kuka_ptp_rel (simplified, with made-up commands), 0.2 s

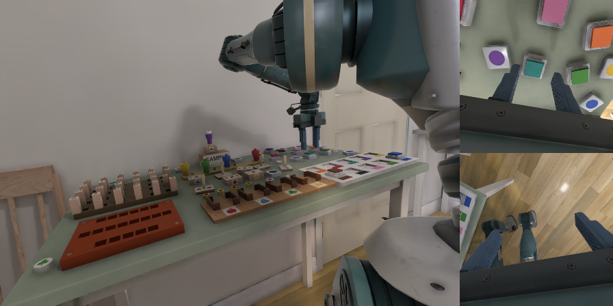R joints 106 63 -85 115 -74 105 -125, 384 -271 235, 0 0 -100, 0 -100 0, 110. L joints 105 42 -122 96 -81 67 -89, 487 229 49, 1 0 -100, 67 -74 1, 48. Torso joints 322. Base. Camera -361 210 211, 91 37 -20, 36 -93 -10

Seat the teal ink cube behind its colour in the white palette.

L: PTP_REL {A1 -1.19, A2 0.03, A3 -0.36, A4 0.06, A5 -1.02, A6 -1.15, A7 -0.14}
